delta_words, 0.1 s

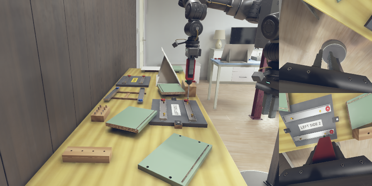R 262 193 1009, 0 100 0, 9 0 100, 42. L 440 263 620, 0 100 0, -13 0 99, 20. Base. Camera 396, 0 30 96, 100 0 0

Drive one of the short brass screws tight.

R right 1 down 12 tipaway 0 close 10 L right 0 tipaway 0 B500500500
